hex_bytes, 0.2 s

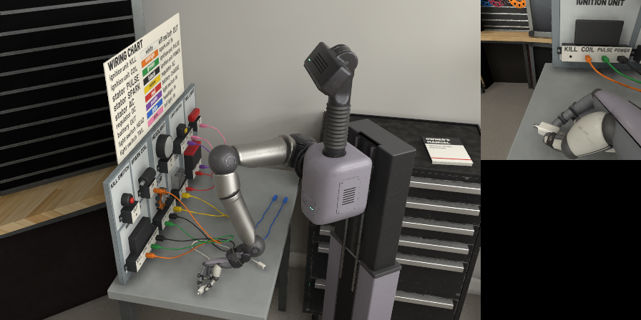R -120 1098 1153, -40 68 -61, -84 0 55, 2, tips 13 30 104, 13 51 105, 6 38 53, -8 36 47. Base. Camera 1122, 0 49 87, 100 1 0

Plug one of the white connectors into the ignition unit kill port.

93A8887796F8827980FFF800800800800800800800800800800800800800800800
